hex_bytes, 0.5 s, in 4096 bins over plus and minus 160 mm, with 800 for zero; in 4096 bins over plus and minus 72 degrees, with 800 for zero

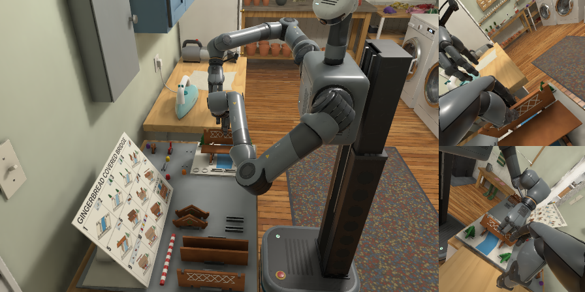R -9 631 1316, 0 100 0, -9 0 -100, 75, tips 17 1 124, 28 92 125, 6 93 125, -13 40 67. L 20 722 1173, 3 100 2, -9 2 -100, 2, tips 17 -38 123, 24 -56 125, 6 -56 124, -14 -43 56. Base. Camera 1638, 0 56 83, 100 1 0

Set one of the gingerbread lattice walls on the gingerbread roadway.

80080080080080080038F8008008008008008008008008008008008007F480A892800800800FFF800800800800800800800800800800800800800800800
